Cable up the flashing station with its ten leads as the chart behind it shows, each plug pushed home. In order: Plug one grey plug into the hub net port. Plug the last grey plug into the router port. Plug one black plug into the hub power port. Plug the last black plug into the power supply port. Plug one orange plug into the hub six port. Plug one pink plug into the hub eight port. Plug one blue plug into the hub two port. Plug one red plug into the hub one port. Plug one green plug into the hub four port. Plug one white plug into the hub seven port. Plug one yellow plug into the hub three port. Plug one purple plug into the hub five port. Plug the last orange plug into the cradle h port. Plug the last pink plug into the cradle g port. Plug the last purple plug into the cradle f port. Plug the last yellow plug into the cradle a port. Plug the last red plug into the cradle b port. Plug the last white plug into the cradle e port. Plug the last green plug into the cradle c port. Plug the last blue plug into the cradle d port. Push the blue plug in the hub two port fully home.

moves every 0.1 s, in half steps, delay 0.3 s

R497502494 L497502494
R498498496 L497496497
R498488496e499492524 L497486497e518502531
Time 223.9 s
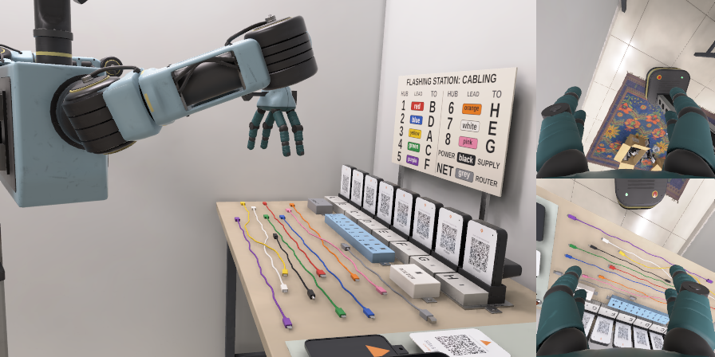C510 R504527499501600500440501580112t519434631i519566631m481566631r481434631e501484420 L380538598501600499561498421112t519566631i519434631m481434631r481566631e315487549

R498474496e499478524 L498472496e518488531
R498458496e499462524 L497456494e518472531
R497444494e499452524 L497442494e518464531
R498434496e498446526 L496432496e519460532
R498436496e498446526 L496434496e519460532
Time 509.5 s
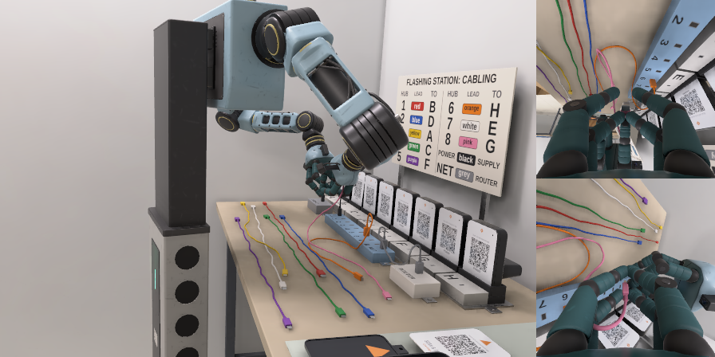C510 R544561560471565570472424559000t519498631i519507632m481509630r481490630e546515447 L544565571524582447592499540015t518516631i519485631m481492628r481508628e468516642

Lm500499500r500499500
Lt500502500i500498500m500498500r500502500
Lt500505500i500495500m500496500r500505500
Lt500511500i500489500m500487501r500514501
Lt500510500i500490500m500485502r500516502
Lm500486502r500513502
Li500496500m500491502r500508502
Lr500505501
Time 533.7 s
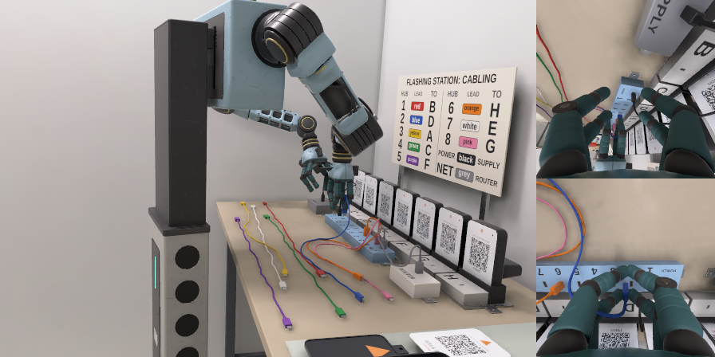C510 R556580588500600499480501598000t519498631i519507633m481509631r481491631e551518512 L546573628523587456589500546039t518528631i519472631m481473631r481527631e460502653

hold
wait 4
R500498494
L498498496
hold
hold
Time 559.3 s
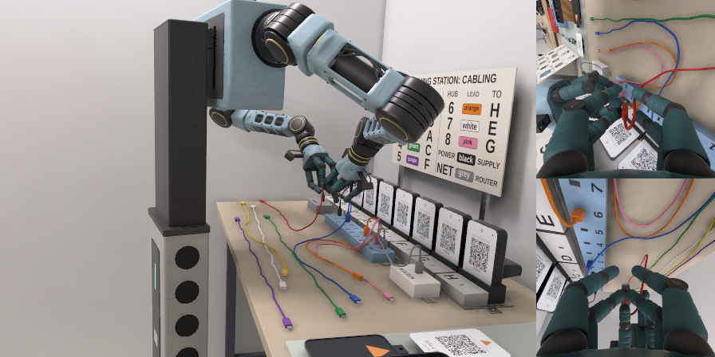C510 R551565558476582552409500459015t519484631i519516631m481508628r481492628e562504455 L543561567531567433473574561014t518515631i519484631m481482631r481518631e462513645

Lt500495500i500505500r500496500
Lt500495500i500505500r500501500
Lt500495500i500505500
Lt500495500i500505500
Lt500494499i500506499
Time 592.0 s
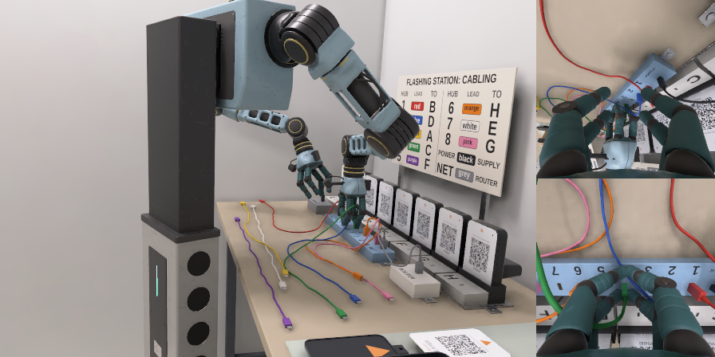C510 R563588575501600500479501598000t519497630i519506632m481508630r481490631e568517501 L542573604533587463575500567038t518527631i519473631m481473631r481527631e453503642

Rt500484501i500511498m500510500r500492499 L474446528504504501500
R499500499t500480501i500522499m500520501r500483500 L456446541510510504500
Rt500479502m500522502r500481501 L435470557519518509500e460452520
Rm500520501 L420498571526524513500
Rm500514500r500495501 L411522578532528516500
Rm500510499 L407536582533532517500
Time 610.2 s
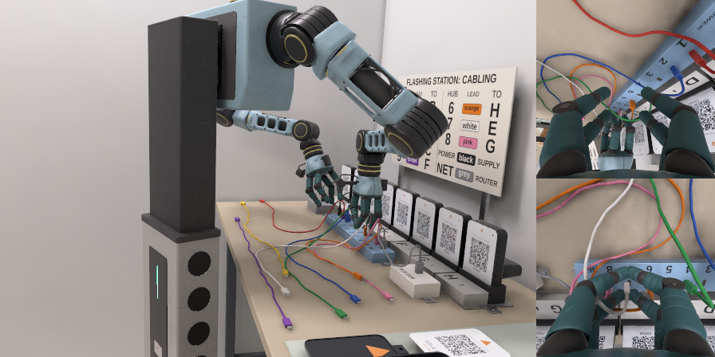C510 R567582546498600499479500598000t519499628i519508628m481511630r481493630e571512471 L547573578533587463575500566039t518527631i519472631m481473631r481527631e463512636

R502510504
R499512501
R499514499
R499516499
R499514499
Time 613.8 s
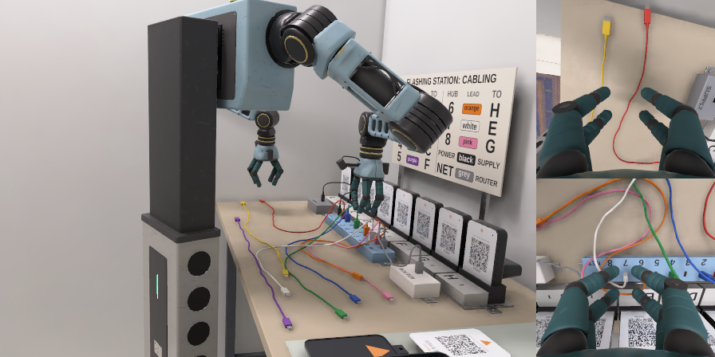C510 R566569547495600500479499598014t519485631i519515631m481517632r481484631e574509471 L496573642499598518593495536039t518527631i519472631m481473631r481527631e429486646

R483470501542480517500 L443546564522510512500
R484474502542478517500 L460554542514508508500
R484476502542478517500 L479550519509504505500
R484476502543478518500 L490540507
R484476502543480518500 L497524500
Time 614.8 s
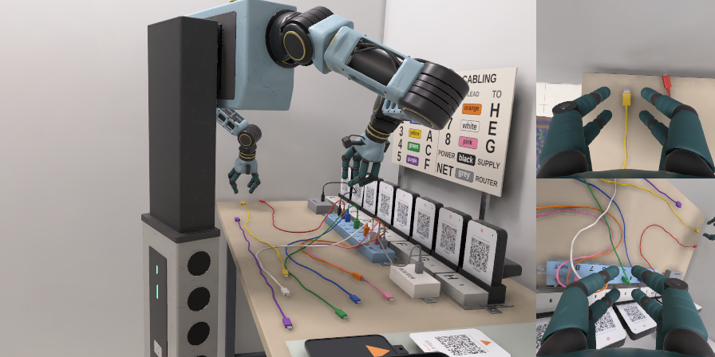C510 R558551549471586542461450577015t519484631i519515631m481516631r481484631e571497450 L478585665489591540597500524039t518527631i519472631m481473631r481527631e425485644

hold
hold
R499498499
hold
hold
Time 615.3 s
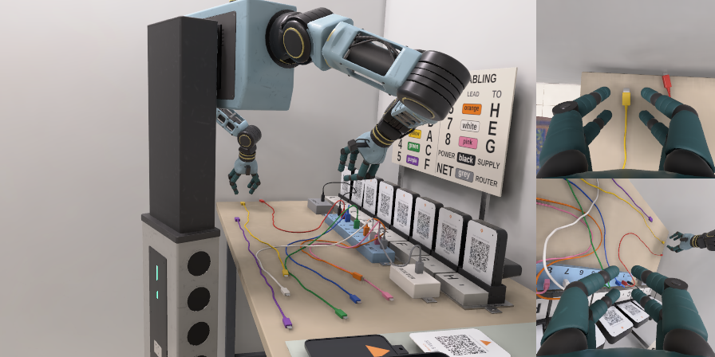C510 R555548550459572556459430559015t519484631i519515631m481516631r481484631e569493445 L478585664490591541597500524039t518527631i519472631m481473631r481527631e425486644

L497504500t500489500i500512500m500512500r500488500
L499510501
L497522506t500498500i500505499m500505499r500496500
L500530508500502500500t500489496i500519493m500519493r500482494
L499534510t500496499i500507498m500507498r500494498
L499534507t500487496i500519493m500519493r500482493
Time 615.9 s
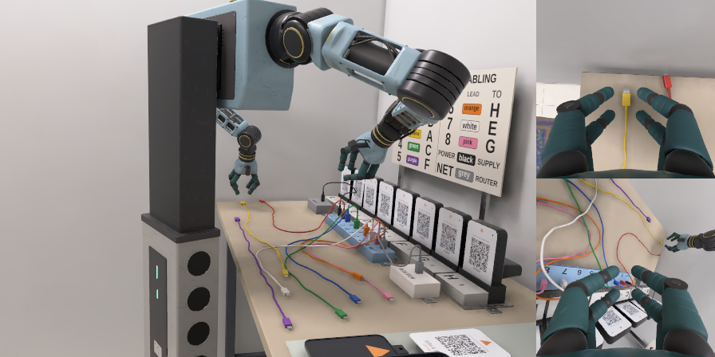C510 R555548550458571557459429558015t519484631i519515631m481516631r481484631e569493445 L478586665490591541597500524024t518520631i519479632m481480632r481520631e425486644

L499530504t500502502i500494503m500494503r500505503
L499524501t500497500i500504499m500504499r500495499
L500518500t500505503i500490504m500491504r500508504e514508502
L499514499r500506502
hold
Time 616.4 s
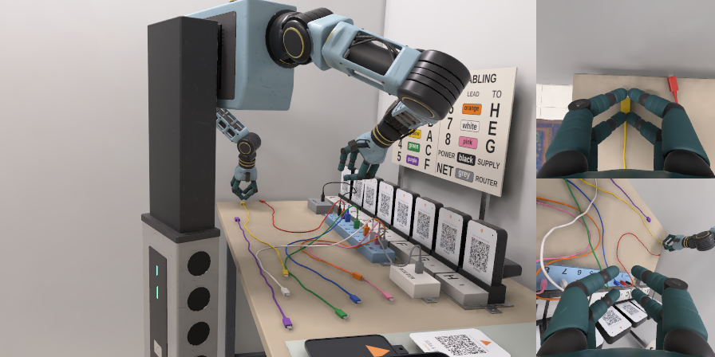C510 R555548550458571557459429558015t519484631i519515631m481516631r481484631e569493445 L478592667490591541597500524000t518510628i519495627m481494627r481508628e428489644

Li500496501m500496501
Lm500497500
hold
Lm500499500
hold
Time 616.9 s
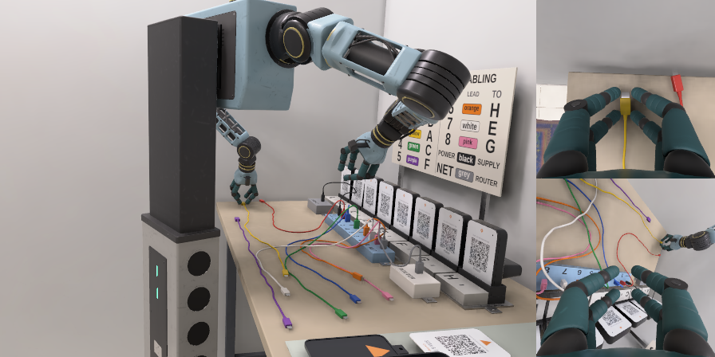C510 R555548550458571557459429558015t519484631i519515631m481516631r481484631e569493445 L478595667490591541597500523013t518515631i519485631m481485631r481515631e429490645

Lm500515494r500484494
Lm500516494
Lm500515493r500485493
Lm500515492r500485492
hold
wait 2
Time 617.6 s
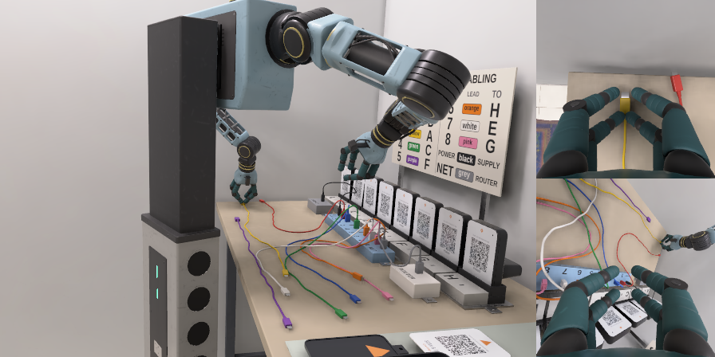C510 R555548550458571557459429558015t519484631i519515631m481516631r481484631e569493445 L478595667490591541597500523014t518515631i519485631m481491628r481507628e429490645

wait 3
L498500496
L500500492
L502500486
L504498479
L505498472
L506498467
L507498463
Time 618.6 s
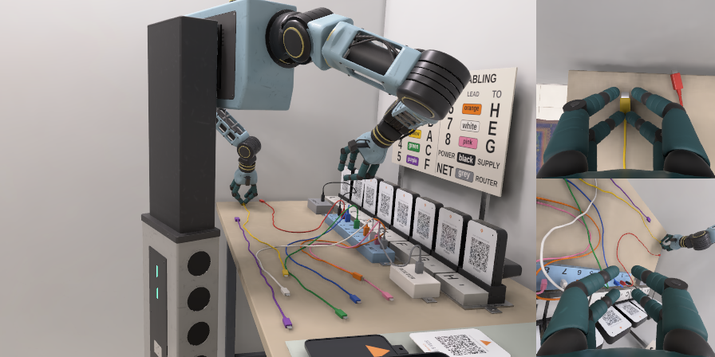C510 R555548550458571557459429558015t519484631i519515631m481516631r481484631e569493445 L478595666490591541597500524014t518515631i519485631m481491628r481507628e429490645

L507498460
L508500456
L507500454
L507500460
L506500470
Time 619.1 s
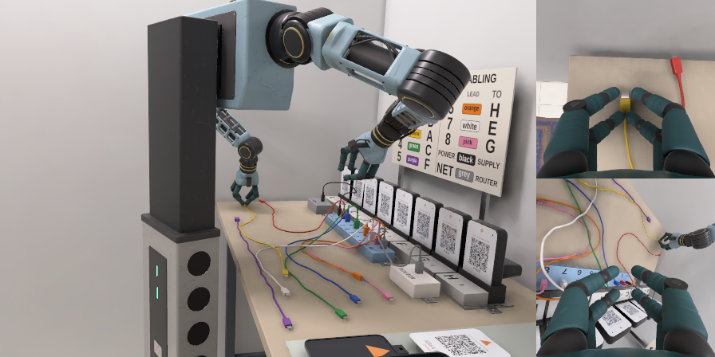C510 R555548550458571557459429558015t519484631i519515631m481516631r481484631e569493445 L480595659490591541597500524014t518515631i519485631m481491628r481507628e430492644

L504500481
hold
hold
hold
Lm500511494r500489494
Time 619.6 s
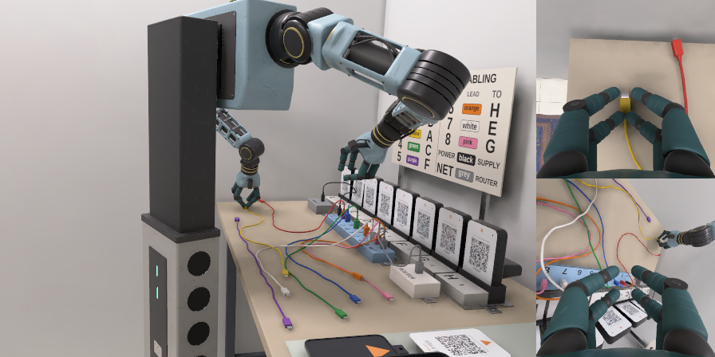C510 R555548550458571557459429558015t519484631i519515631m481516631r481484631e569493445 L481595652490591541597500524014t518515631i519485631m481491628r481507628e431493644

Lm500504498r500496498
Lt500501500i500499500m500499500r500501500
Lt500504500i500496500m500497500r500503500
Lt500506500i500494500m500494500r500506500
Lt500511500i500489500m500485502r500517502
Lm500485502r500517502
Lm500488502r500513502
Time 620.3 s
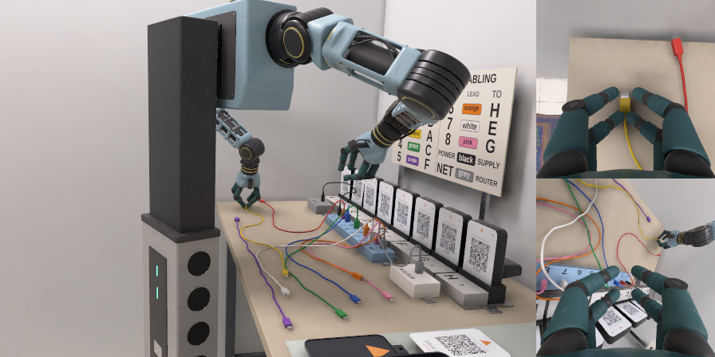C510 R555548550458571557459429558015t519484631i519515631m481516631r481484631e569493445 L481595652490591541597500524018t518517631i519483631m481490628r481508628e431494644

Lm500493501r500507501
Lm500496501r500504501
hold
hold
L499498499
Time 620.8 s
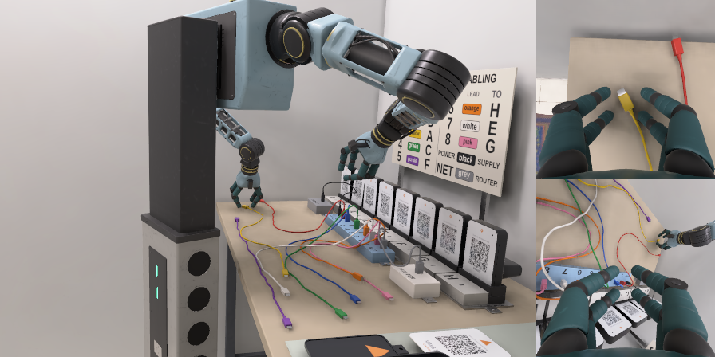C510 R555548550458571557459429558015t519484631i519515631m481516631r481484631e569493445 L481595652490591541597500524038t518527631i519473631m481474631r481526631e431494644

L499496499
L499490499
L499484499
L497476500496500499500
L496468507486500498500
L493460516477500495500
L494456521467500494500
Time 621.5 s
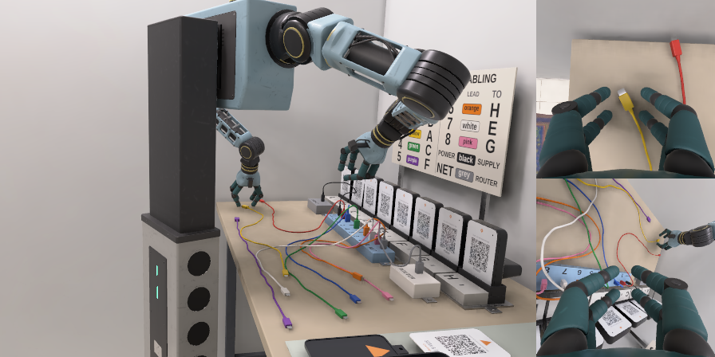C510 R555548550458571557459429558015t519484631i519515631m481516631r481484631e569493445 L481593652490591541597500523038t518527631i519473631m481473631r481527631e431493644

L492458523464498491500
L496472519470498491500
L499486510479498494500
L500498503
hold
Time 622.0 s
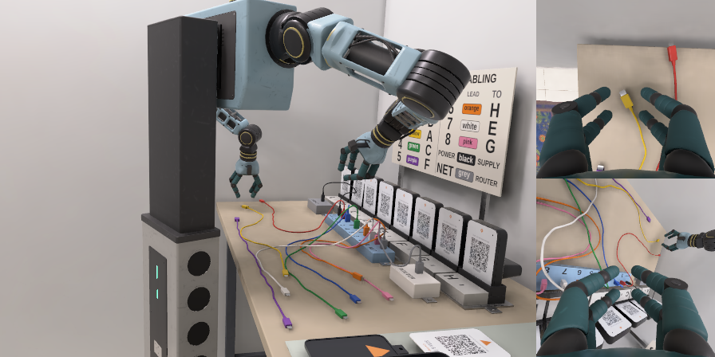C510 R555548550458571557459429558015t519484631i519515631m481516631r481484631e569493445 L480586655493597524597501524038t518527631i519473631m481473631r481527631e425485645

L497502497499500499500
hold
hold
L499500499
hold
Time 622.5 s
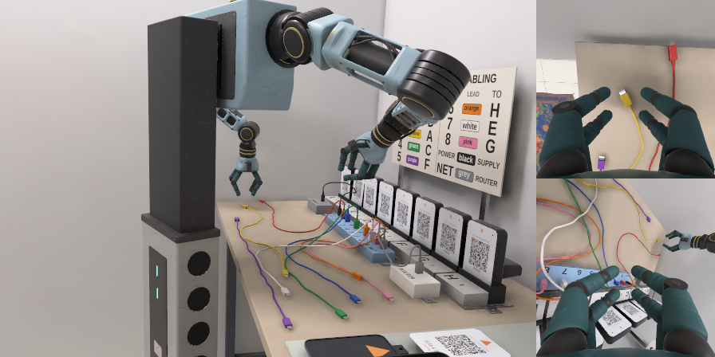C510 R555548550458571557459429558015t519484631i519515631m481516631r481484631e569493445 L480585656495598517597500524038t518527631i519473631m481473631r481527631e423483644

hold
L499502499500494500500t500488500i500512500m500511500r500488500
L496506502500488500500t500492498i500511498m500511498r500489498
L493512504500476500500t500496500i500503500m500504500r500496500
L492516506500466500500t500496500i500504500m500505500r500495500
L490518507500460500500t500492498i500511497m500511497r500489497
L489520506500456500500t500481492i500528487m500527487r500472487
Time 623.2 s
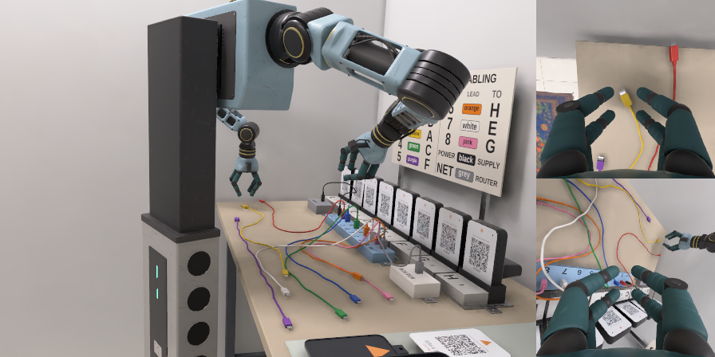C510 R555548550458571557459429558015t519484631i519515631m481516631r481484631e569493445 L480586656495598517596500527024t518520631i519480631m481480631r481520631e423483644

L488520507500456500500t500497499i500503499m500503499r500496499
L490522507500458500500t500493498i500510496m500511496r500489496
L492522506500466500500t500508504i500489506m500491505r500510505
L493522504500476500500m500492504r500509504
L496520502
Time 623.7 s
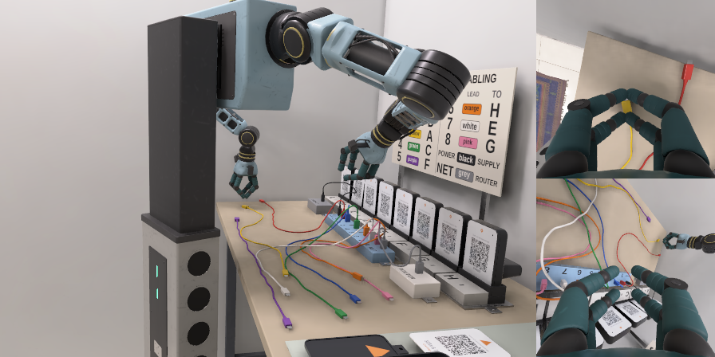C510 R555548550458571557459429558015t519484631i519515631m481516631r481484631e569493445 L478590658491599515586500551000t518508627i519495626m481494626r481506626e425485645

L497520500
L499516499i500498500
L499512499
hold
hold
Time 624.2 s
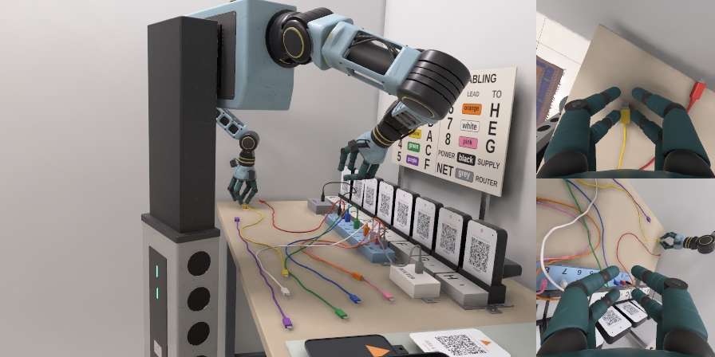C510 R555548550458571557459429558015t519484631i519515631m481516631r481484631e569493445 L477594659489599513577501564014t518516631i519485631m481485631r481515631e427488645

hold
hold
Lm500516494r500484494
hold
Lm500515493r500485493
Lm500515492r500485492
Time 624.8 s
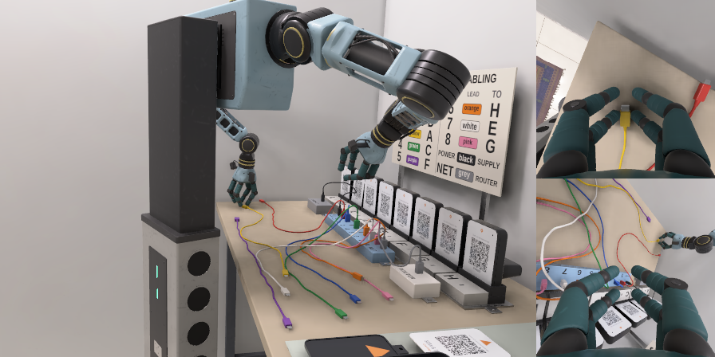C510 R555548550458571557459429558015t519484631i519515631m481516631r481484631e569493445 L477596659489599513577501564015t518516631i519485631m481485631r481515631e428489645

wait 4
Lr500485492
hold
hold
Rt500487500i500513500m500512500r500488500 L499494499
Rt500485500i500515500m500514500r500486500 L500486497
Rt500488500 L501470496
Rm500507500r500493500 L505454489
L515434475497500497500
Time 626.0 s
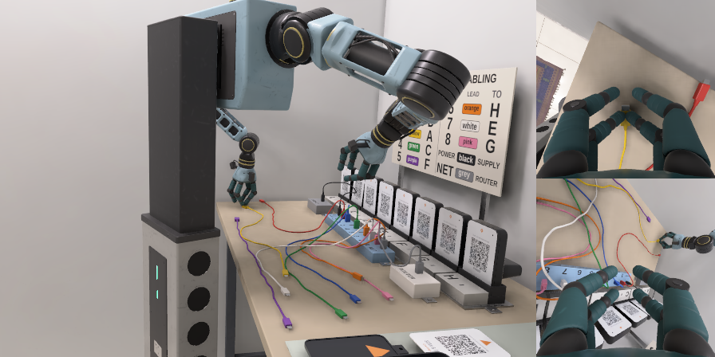C510 R555548550458571557459429558026t519478631i519520631m481520631r481480631e569493445 L477595659489599513577501564015t518516631i519485631m481492629r481508629e428489645

L524418462494500495500
L535406451493500493500
L543404442490500493500
L553414429487500491500
L561432417481502488500
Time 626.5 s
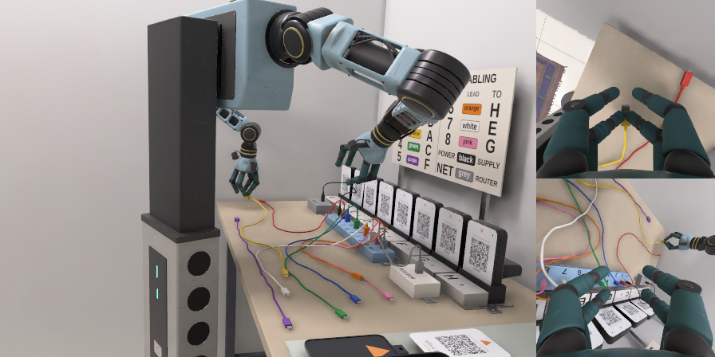C510 R555548550458571557459429558043t519470631i519530631m481530631r481470631e569493445 L480584655491599511577500564015t518516631i519484631m481492629r481508629e424484645

L570454404477502484500
L579472393474502481500
L585484385474502478500e539524511
L585490383472504477500
L587490381471504475500
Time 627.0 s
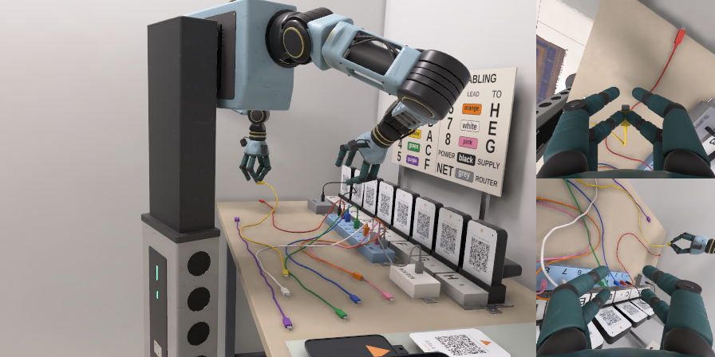C510 R555548550458571557459429558044t519470631i519530631m481530631r481470631e569493445 L491570639498600501577501563015t518516631i519484631m481492629r481508629e423481645

L587492381470504477500
L587490381470502477500
R496500502 L587492381470502477500
R488500510 L587492381471502475500
R474502522 L588492382471502475500
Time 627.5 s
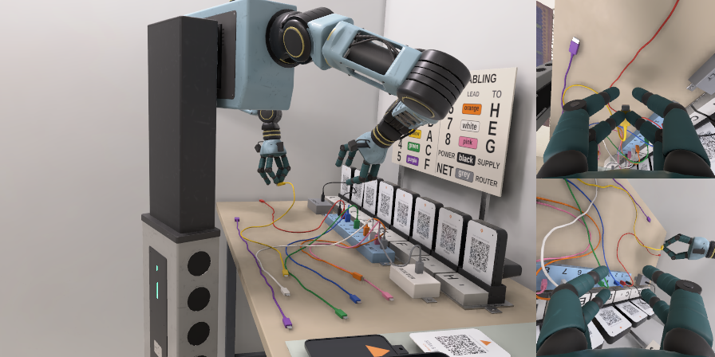C510 R555548550458571557459429558044t519470631i519530631m481530631r481470631e569493445 L509568616513598482579501562015t518516631i519484631m481492629r481508629e432487647

R455504540501498499500 L587492384471504475500e568550489
R444508554e506552544 L583492388472504477500
R450512557 L569492406478502479500
R462516549501500499500 L553494426482500484500
R479516535 L531496455488500489500
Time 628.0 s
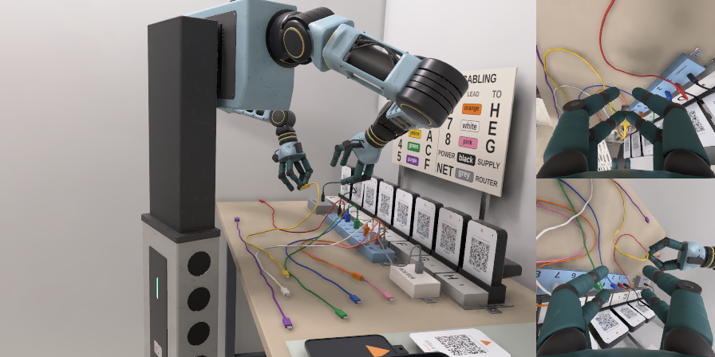C510 R551548554458571557459429558044t519470631i519530631m481530631r481470631e569496447 L527566592527589463580501560015t518516631i519484631m481492629r481508629e444497645

R487514523 L515498475
hold
R497504506 L500500497
hold
hold
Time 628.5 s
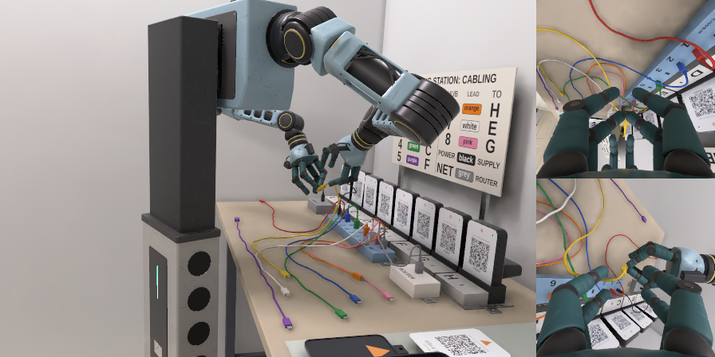C510 R545551563458571557458429557044t519470631i519530631m481530631r481470631e569505455 L536565580534582454581500559015t518516631i519484631m481492629r481508629e452503643

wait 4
L497500500
hold
hold
R494506503503500503500t500505500i500495500m500495500r500505500
R490516507504500504500
R485530516510500507500t500505500r500505500
R481540520513500509500t500505500i500495500m500495500r500505500
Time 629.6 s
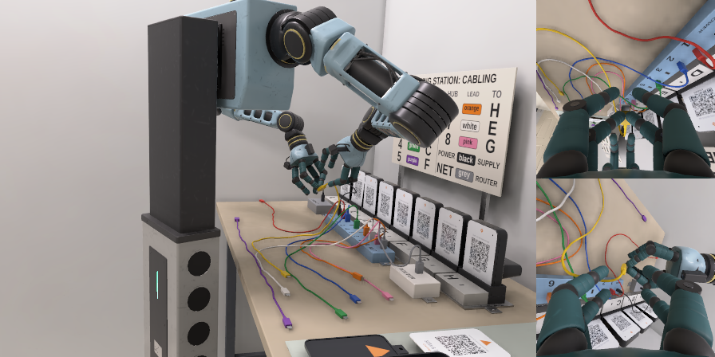C510 R545552564458571557458429557044t519470631i519530631m481530631r481470631e569506456 L536565580534582454581500559015t518516631i519484631m481492629r481508629e452503643

R477544522515500511500t500505500i500495500m500495500r500505500
R477540519512500508500t500505500i500495500r500505500
R473530511509500505500t500505500i500495500m500496500r500505500
R475520504t500505500i500495500m500496500r500505500
R476512499t500505500i500495500m500496500r500505500
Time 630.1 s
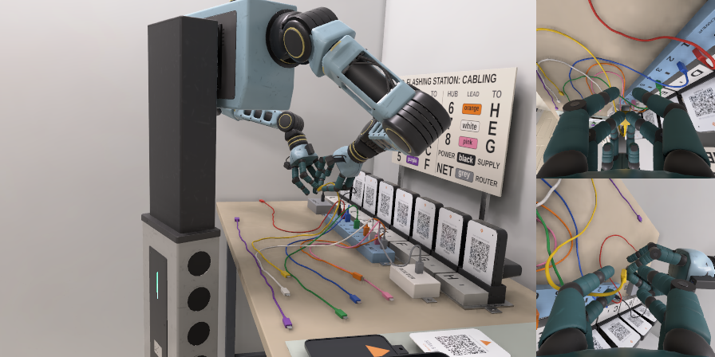C510 R542558567454564562462423552028t519479631i519523631m481523631r481478631e567510457 L536565580534582454581500559015t518516631i519484631m481492629r481508629e452503643

R482508499t500505500i500495500m500496500r500505500
Rt500505500i500495500m500496500r500505500
Rt500505500i500495500m500496500r500505500
Rt500505500i500495500m500496500r500505500
Rt500505500i500495500m500496500r500505500
